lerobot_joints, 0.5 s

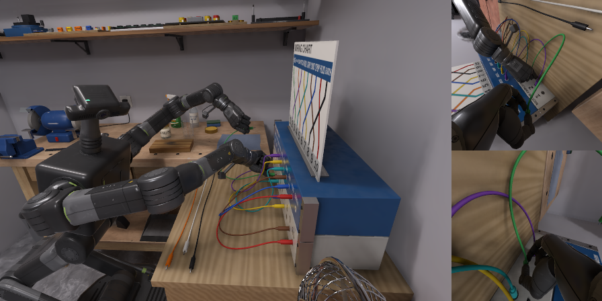R joints 117 2 -100 67 75 -37 -36, 702 132 36, 81 -7 -59, -3 99 -16, 1, tips 18 34 106, 18 56 108, 7 45 63, -10 43 56, -22 42 51. L joints 139 58 -99 97 95 -60 -64, 620 285 175, 76 32 -56, -17 94 31, 1, tips 19 -34 106, 18 -56 108, 6 -45 63, -10 -43 55, -22 -42 51. Torso joints 137. Base. Camera 612 -694 513, -9 91 -41, 100 8 -4
{"right_j1.pos": 117.2, "right_j2.pos": 2.3, "right_j3.pos": -100.4, "right_j4.pos": 66.6, "right_j5.pos": 75.4, "right_j6.pos": -36.9, "right_j7.pos": -35.9, "right_grip.pos": 2, "right_thumb_x.pos": 18.1, "right_thumb_y.pos": 34.5, "right_thumb_z.pos": 106.3, "right_index_x.pos": 18.4, "right_index_y.pos": 56.4, "right_index_z.pos": 108.4, "right_middle_x.pos": 6.5, "right_middle_y.pos": 45.4, "right_middle_z.pos": 62.7, "right_ring_x.pos": -9.8, "right_ring_y.pos": 43.4, "right_ring_z.pos": 55.8, "right_little_x.pos": -22.1, "right_little_y.pos": 41.6, "right_little_z.pos": 50.9, "left_j1.pos": 139.0, "left_j2.pos": 58.0, "left_j3.pos": -99.0, "left_j4.pos": 97.3, "left_j5.pos": 95.4, "left_j6.pos": -59.9, "left_j7.pos": -63.5, "left_grip.pos": 1, "left_thumb_x.pos": 18.6, "left_thumb_y.pos": -34.3, "left_thumb_z.pos": 106.1, "left_index_x.pos": 18.5, "left_index_y.pos": -56.5, "left_index_z.pos": 108.1, "left_middle_x.pos": 6.1, "left_middle_y.pos": -45.0, "left_middle_z.pos": 62.8, "left_ring_x.pos": -10.0, "left_ring_y.pos": -43.0, "left_ring_z.pos": 55.2, "left_little_x.pos": -22.3, "left_little_y.pos": -42.3, "left_little_z.pos": 50.9, "t1.pos": 136.6, "forward.pos": 0.0, "left.pos": 0.0, "turn_left.pos": 0.0}

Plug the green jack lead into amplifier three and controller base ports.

{"right_j1.pos": 116.6, "right_j2.pos": 1.9, "right_j3.pos": -100.1, "right_j4.pos": 64.5, "right_j5.pos": 76.4, "right_j6.pos": -36.8, "right_j7.pos": -37.9, "right_grip.pos": 0, "right_thumb_x.pos": 20.0, "right_thumb_y.pos": 56.4, "right_thumb_z.pos": 92.8, "right_index_x.pos": 23.4, "right_index_y.pos": 35.4, "right_index_z.pos": 93.5, "right_middle_x.pos": 6.6, "right_middle_y.pos": 45.5, "right_middle_z.pos": 62.5, "right_ring_x.pos": -10.1, "right_ring_y.pos": 43.0, "right_ring_z.pos": 55.5, "right_little_x.pos": -22.1, "right_little_y.pos": 41.5, "right_little_z.pos": 51.1, "left_j1.pos": 139.0, "left_j2.pos": 57.9, "left_j3.pos": -99.0, "left_j4.pos": 97.2, "left_j5.pos": 95.4, "left_j6.pos": -59.8, "left_j7.pos": -63.6, "left_grip.pos": 0, "left_thumb_x.pos": 19.0, "left_thumb_y.pos": -41.3, "left_thumb_z.pos": 102.3, "left_index_x.pos": 19.8, "left_index_y.pos": -50.5, "left_index_z.pos": 104.1, "left_middle_x.pos": 6.1, "left_middle_y.pos": -44.5, "left_middle_z.pos": 62.6, "left_ring_x.pos": -10.7, "left_ring_y.pos": -42.6, "left_ring_z.pos": 55.5, "left_little_x.pos": -21.8, "left_little_y.pos": -42.2, "left_little_z.pos": 50.7, "t1.pos": 136.6, "forward.pos": -0.1, "left.pos": 0.0, "turn_left.pos": 0.0}
